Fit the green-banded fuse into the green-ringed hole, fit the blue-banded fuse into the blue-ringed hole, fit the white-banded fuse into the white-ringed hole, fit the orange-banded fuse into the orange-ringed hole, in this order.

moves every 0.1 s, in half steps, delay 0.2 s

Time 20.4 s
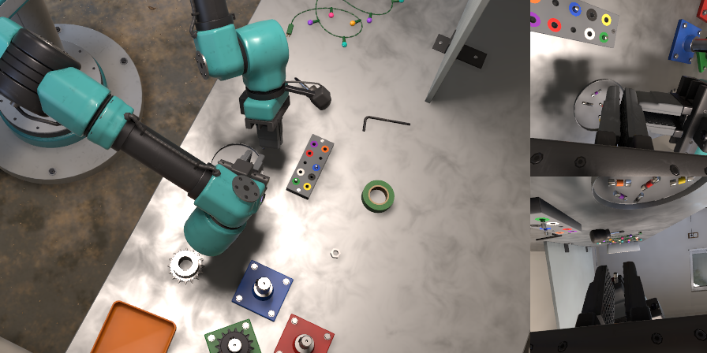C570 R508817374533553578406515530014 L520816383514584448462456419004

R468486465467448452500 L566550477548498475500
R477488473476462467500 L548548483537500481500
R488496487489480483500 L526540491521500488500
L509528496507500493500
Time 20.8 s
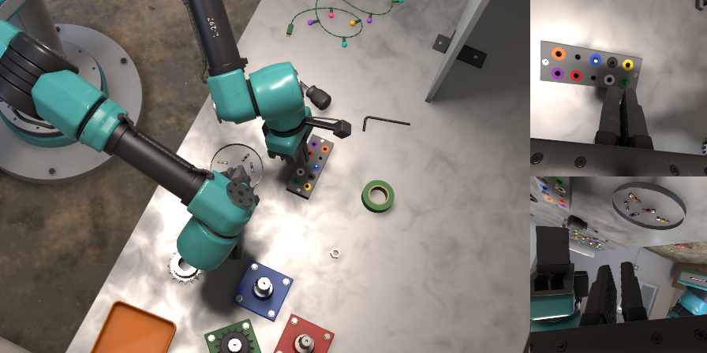C570 R501814366523562575416552483010 L535825378529594479458493410004

hold
L500504500
hold
hold
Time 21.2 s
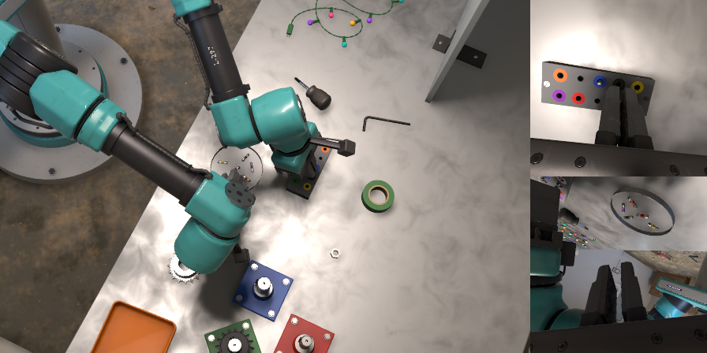C570 R500813365522563575419554478010 L537830377533593485458500409004

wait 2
L500502498
L500506498
L500510500
L500510500
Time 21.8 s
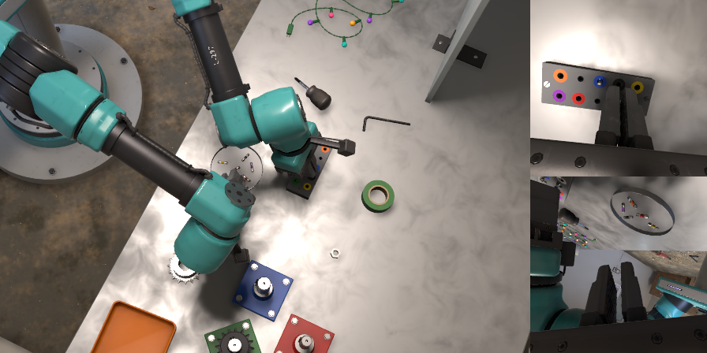C570 R500813365522563575419554478010 L537831377532593485458500409004

L500512500
L500512500
L500516500
L502514500
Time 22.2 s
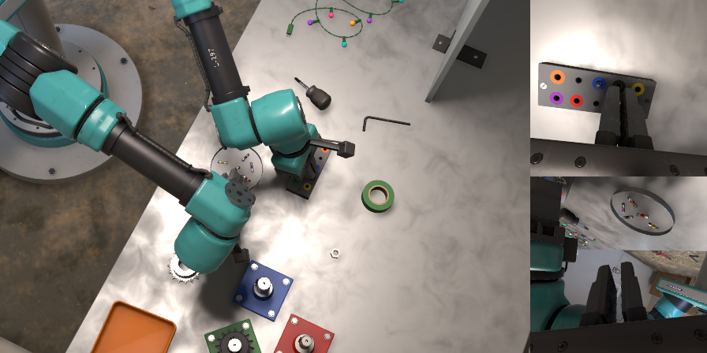C570 R500813365522563575419554478010 L537832377532593485458500409004

hold
hold
hold
L500502498
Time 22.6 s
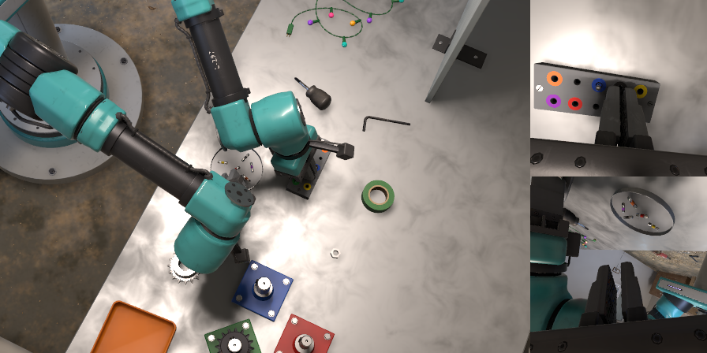C570 R500813365522563575419554478010 L537834377532593485458500409004

L500506498
hold
L500500500
hold
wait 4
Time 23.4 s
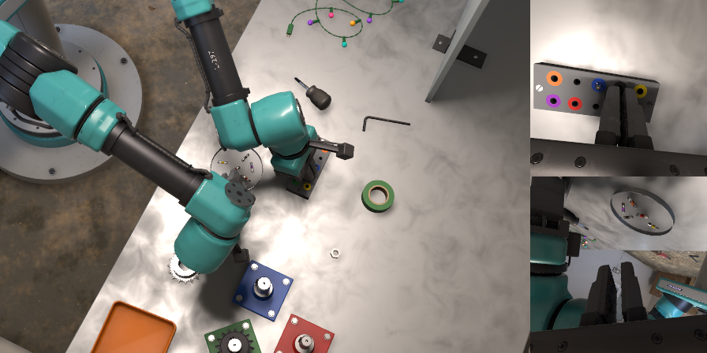C570 R500813365522563575419554478010 L537834377532593485458500409004

R505506505491482486500 L500500500500500500510
R508512510480462469500 L500496500500500500509
R511516515474444458500 L500478500
R509516514472434449500 L499458504495500503500
R509518516472426447500 L496442528484500507500
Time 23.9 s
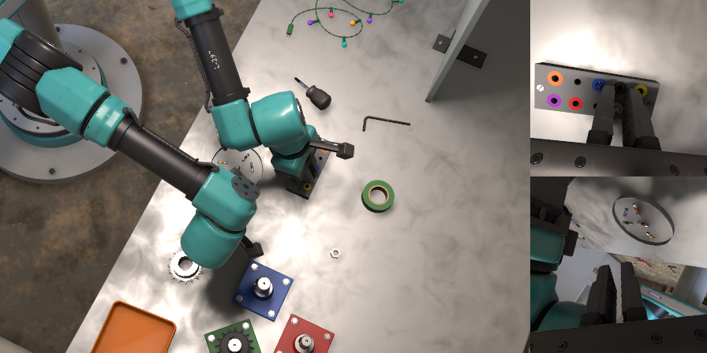C570 R502816366516568571440564453010 L537832377532593485458500409013

R508516512474424450500 L491432553473500513511
R509518514474418450500 L488426571464498517500
R508518510475416450500 L484428578459500520500
R508518512479412453500 L484432578459500520500
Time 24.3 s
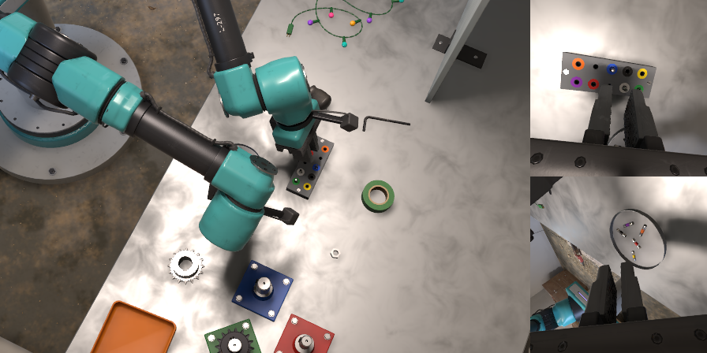C570 R504819369506578563503563422010 L535819387525591468459480411024

R506516509483412456500 L488440571466500518500
R504518509484410458500 L488450557475500513500
R506516509486408460500 L492464541484500509500
R504518509489406463500 L496480522
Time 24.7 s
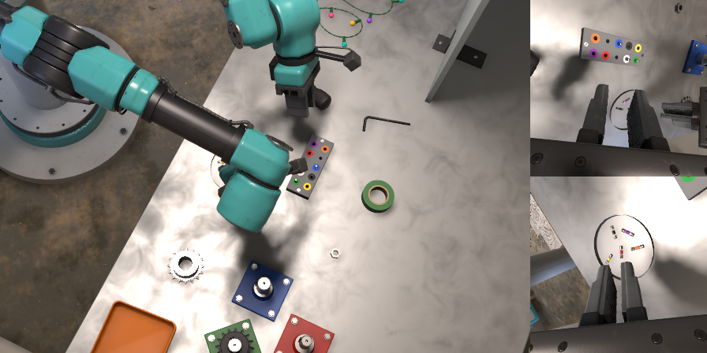C570 R505823371495586552570540440010 L532806402515583446463454420024

R504520509491406465500 L501492506497500504500
R505520507492404468500
R505520507496404471500 L500502500
R502524509497404475500
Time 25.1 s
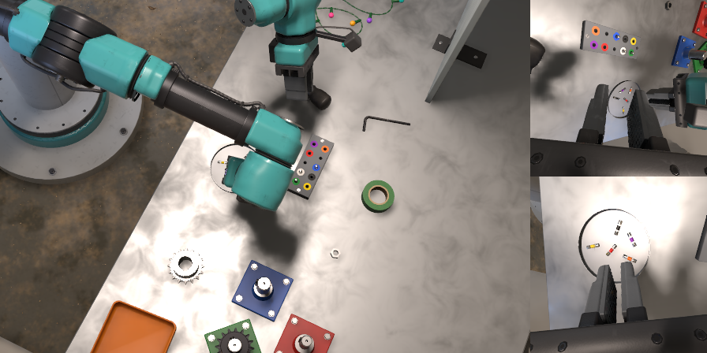C570 R506827373486591538599514502010 L531803405513581443464450421024

R500524510498410479500
R498526510499434485500
R496528507500464492500
R497516505500486498500
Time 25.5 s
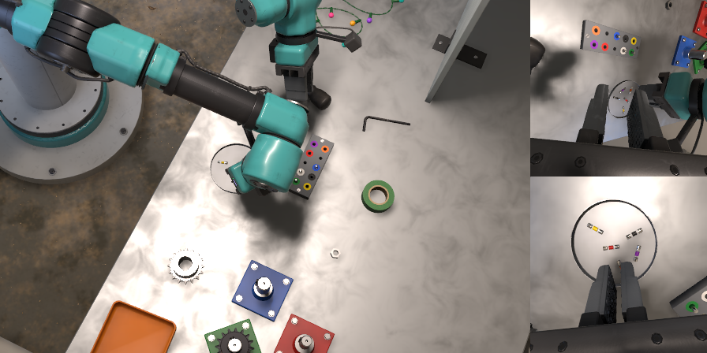C570 R506832375480594526580501560010 L531804405513581443464450421024

R500506502
hold
hold
R493504507
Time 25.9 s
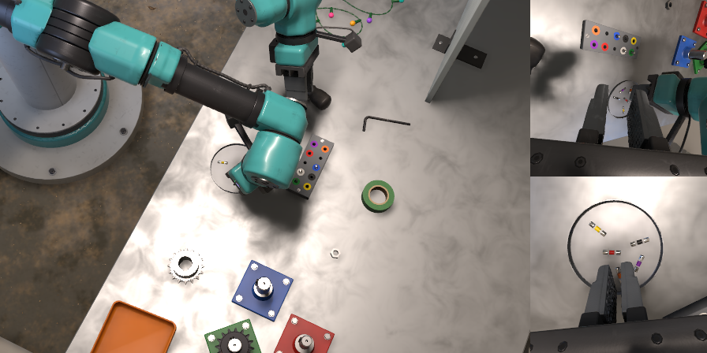C570 R506835376479595525576500565010 L531804405513581443464450421024

R487508514
R487508514
R487508512
R493508507
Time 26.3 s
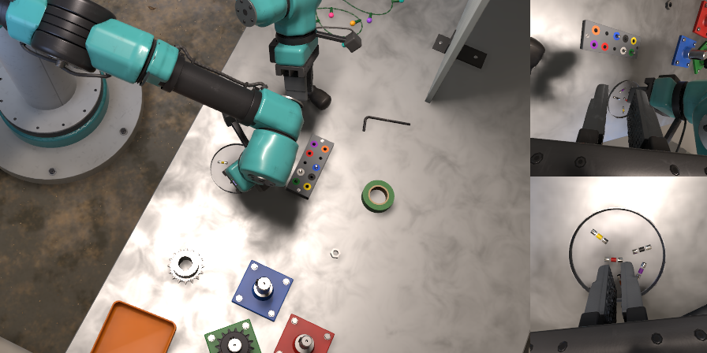C570 R504836378479595525576500565010 L531804405513581443464450421024

R497510504
R498510502
R498508500
R500506500
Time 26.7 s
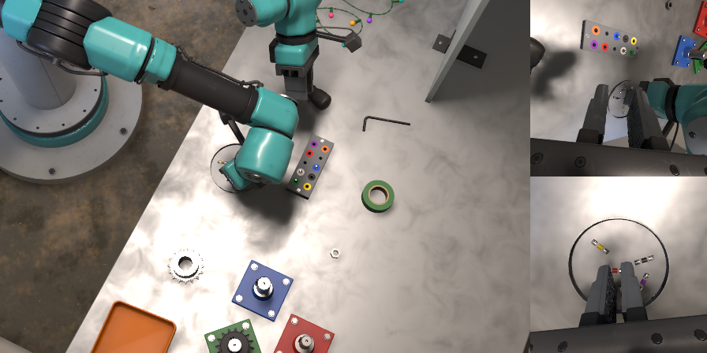C570 R503838379479595525576500565010 L531804405513581443464450421024

R500506500
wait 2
R500502500
R500500500500500500490
hold
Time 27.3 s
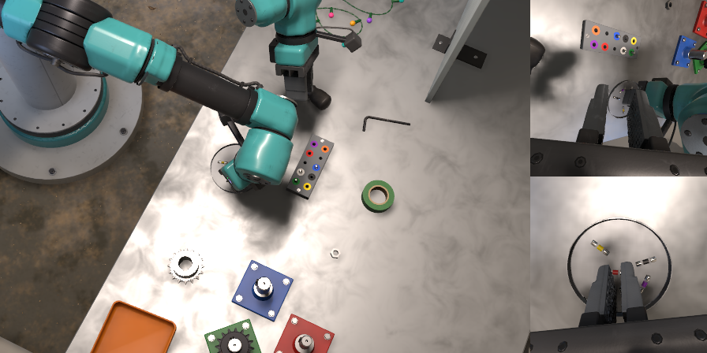C570 R503839379479595525576500565010 L531804405513581443464450421024

hold
hold
R500498500500502500500
R502488500500518502500
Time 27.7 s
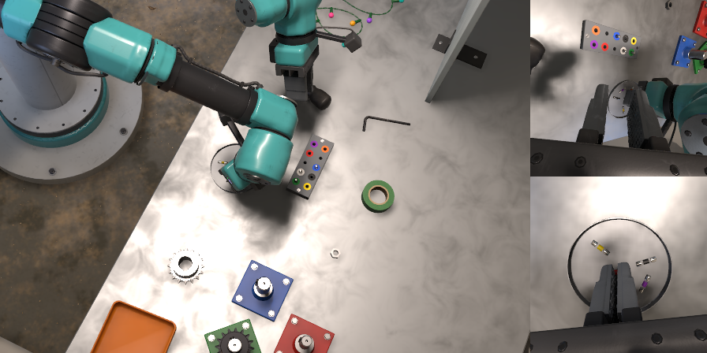C570 R503839379479595524576500565004 L531804405513581443464450421024

R502476502499538506500
R502476502501566515500
R504480503502590521500
R504486503503600527500
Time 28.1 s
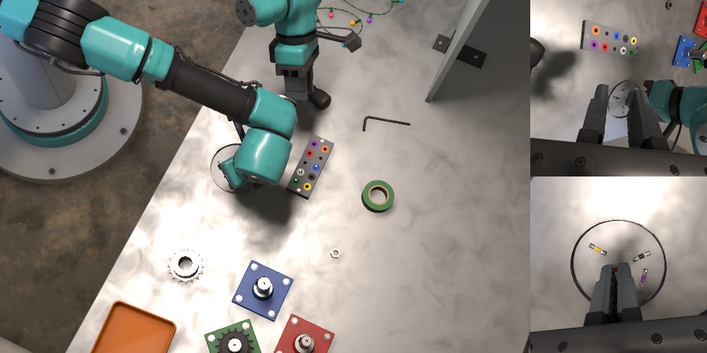C570 R503835379482594530591504541004 L531804405513581443464450421024

R504484503506600530500
R504488503508600532500
R505486503509598535500
R505486505513596537500
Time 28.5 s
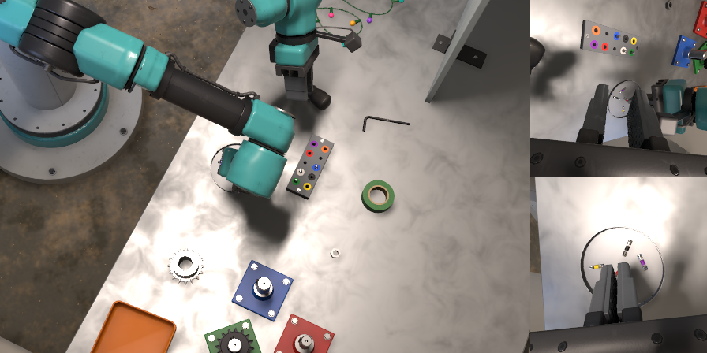C570 R504832380490589544592525469004 L531804405513581443464450421024

R505488503516594542500
R506488501517594544500
R508488502519590547500
R508486502523590550500
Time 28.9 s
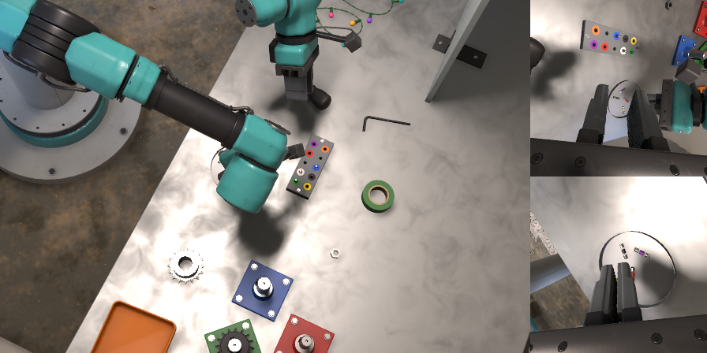C570 R505829381501582557538552424004 L531804405513581443464450421024

R508488502526588552500
R508486502528584553500
R510488502532584555500 L498500498
R510488502533580558500 L489506485
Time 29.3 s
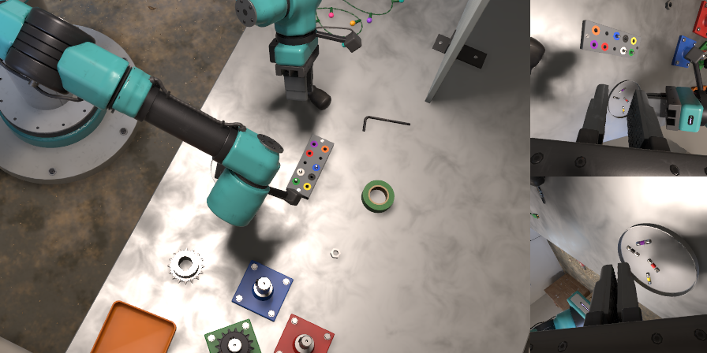C570 R507826381514572568455566439004 L531804405513581443464450421024

R510488500537578559500 L476512469
R512486500539576559500 L463516452
R512488500541572561500 L455516442
R512490500541564557500 L460516447
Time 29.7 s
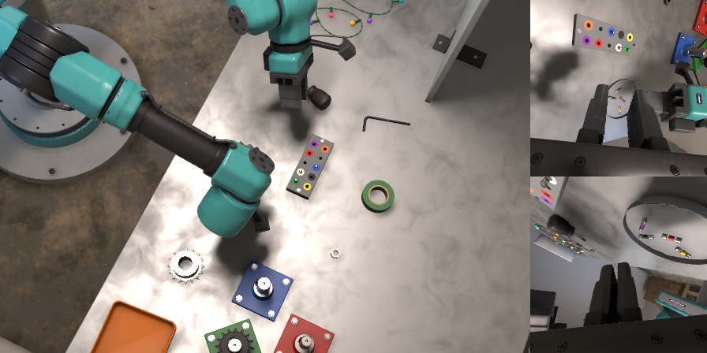C570 R509824382525562574413548488004 L526806398512581443464450421024

R510490500539552549500 L470512459
R510490500533540539500 L477508471
R510494500524532531500 L480508478
R506498501512518519500 L492504488
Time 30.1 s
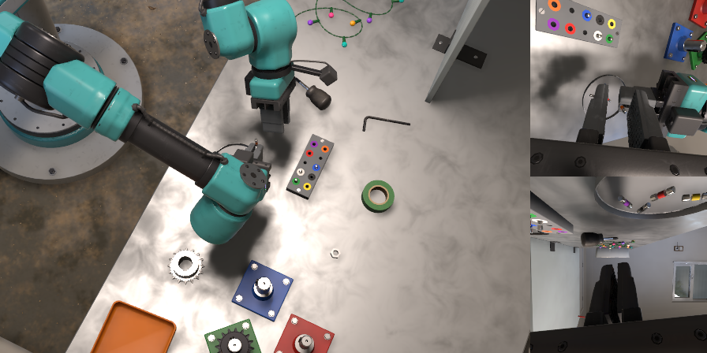C570 R512821382534551579407509535004 L519809389513581443464450421024

R502498500
L500500500
hold
hold
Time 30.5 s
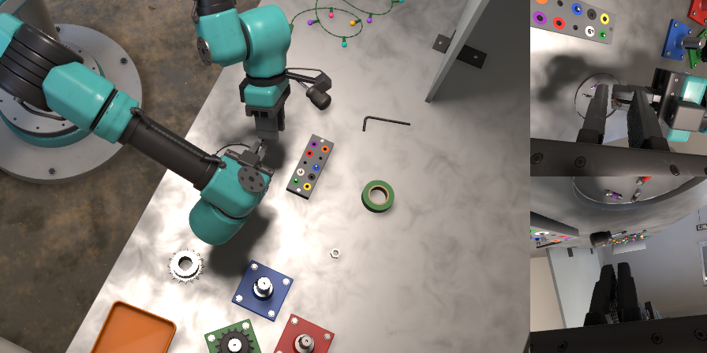C570 R512821382536550579409499542004 L518809387513581443464450421024

hold
L499510496
L496518491
L496520491
L495514493
L497510495
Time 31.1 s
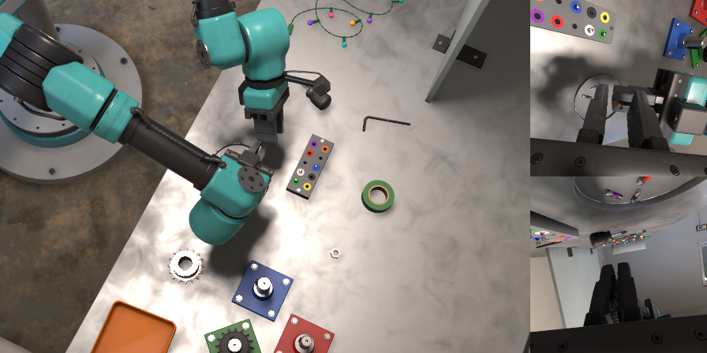C570 R512821382536550579409500542004 L517812386512581443464450421024

L499506496
hold
hold
L500500500500500498476
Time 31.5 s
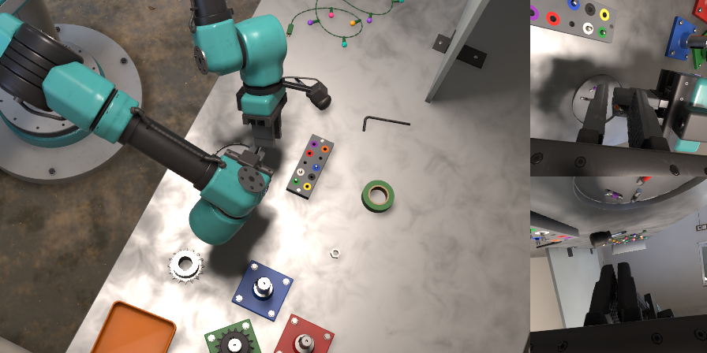C570 R512821382536550579409500542004 L517813385513581443464450421024

hold
L498500500500500500500
hold
R498498498 L500502502
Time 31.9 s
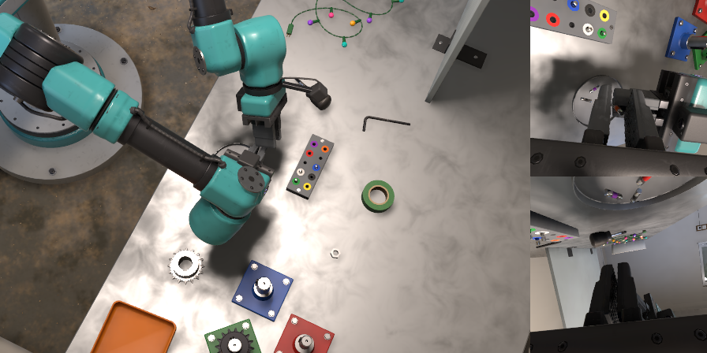C570 R512821382536550579409500542004 L517813385513581443463450421009

hold
hold
hold
R502500500502500498510
hold
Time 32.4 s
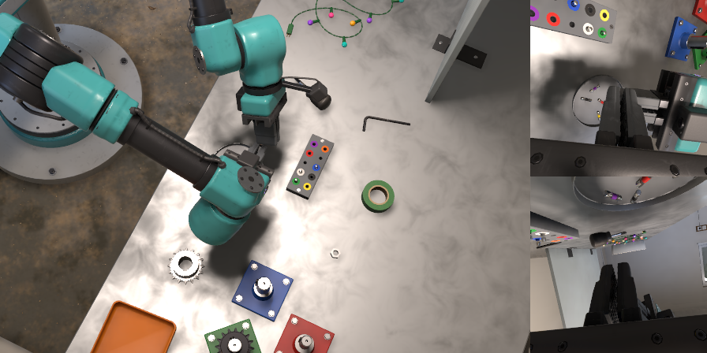C570 R512821382536550579409500542004 L517813385513581443464450421004

R500500500500500500500
hold
R495496493
R490492480
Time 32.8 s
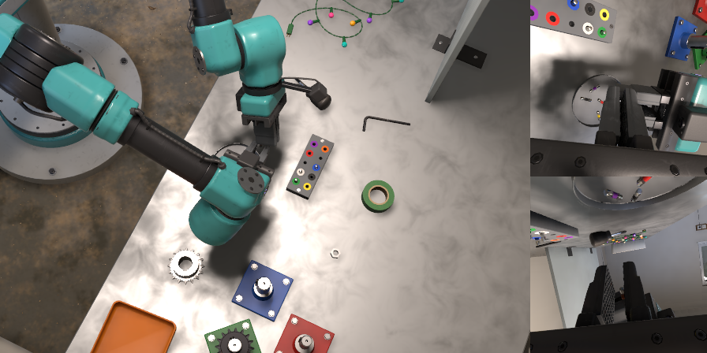C570 R512821382536550579409500542014 L517813385513581443464450421004

R483482464 L510502502502500498500
R479472453 L524508503507500497500
R479468451500500500536 L546516505516500493500
R480472457 L572526509527500487500
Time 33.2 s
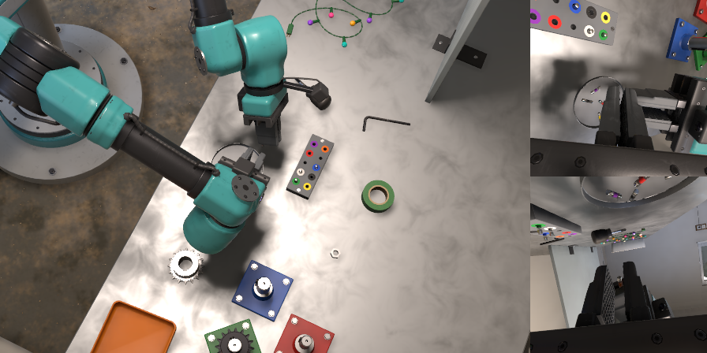C570 R509817375537550579409500542014 L519814385514582445463452420004

R485482472 L591532514539500481500
R495492487 L603538515548500477500
L593540515543500478500
L573544511534500482500
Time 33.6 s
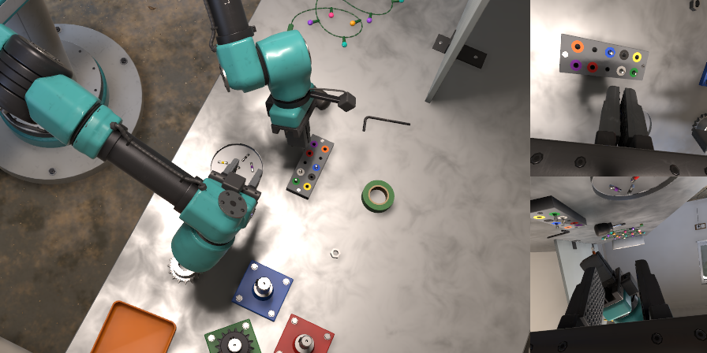C570 R506813368537550579409500542045 L537821388524592468459480411004

L545538507521500488500
L526534503509500494500
L510522500503500496500
L502512500
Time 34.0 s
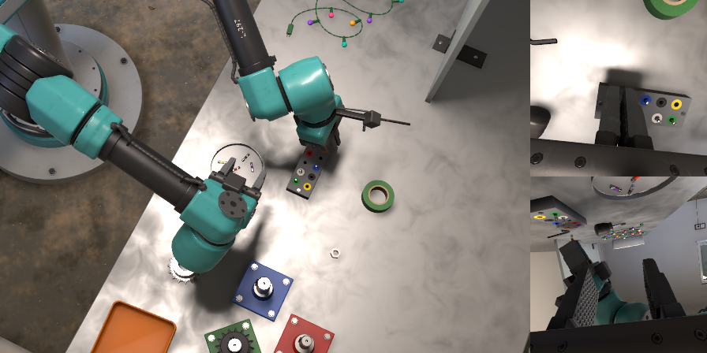C570 R506813368536550579409500542050 L549829390532594484458499409004

hold
L500500500
hold
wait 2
L500504500
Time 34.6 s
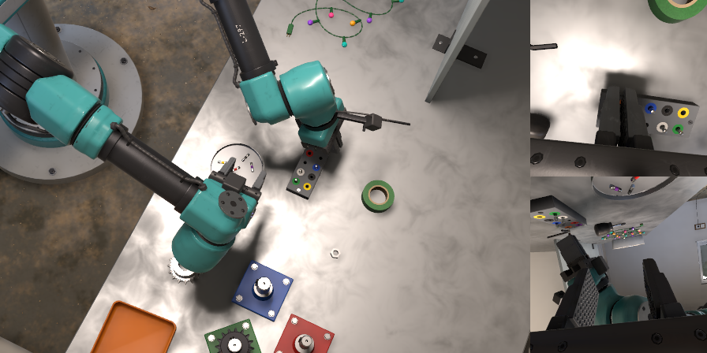C570 R506813368536550579409500542050 L549830390532593485458500409004

L500508500
L500510500
L498510500
L500510500
L500512500
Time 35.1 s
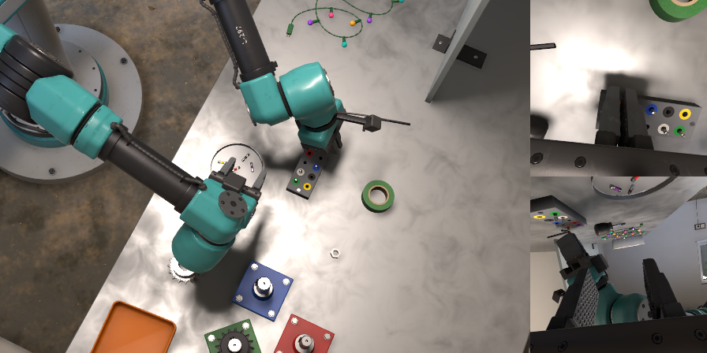C570 R506813368536550579409500542050 L549832390532593485458500409004

L500512500
L500510500
hold
hold
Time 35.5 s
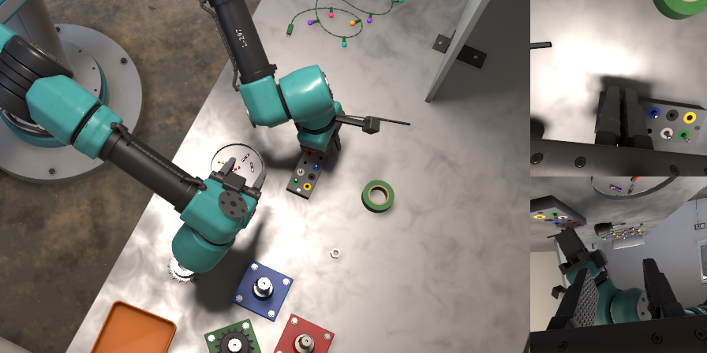C570 R506813368536550579409500542050 L549834390532593485458500409004

L500500500
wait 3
L500500500500500500510
L500500500500500500509
hold
hold
L500494500
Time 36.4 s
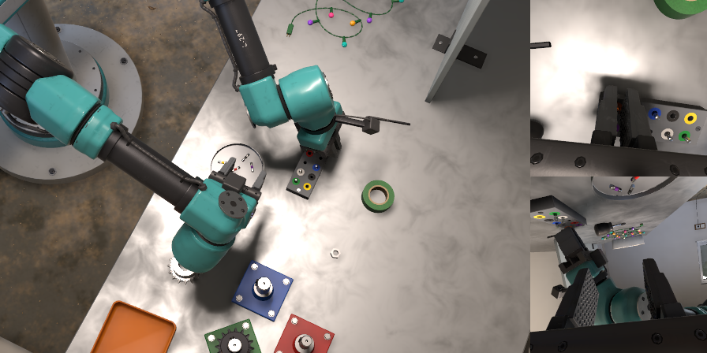C570 R506813368536550579409500542050 L549834390532593485458500409013

L500480500
L494462501
L477444501
L460434504500500500537
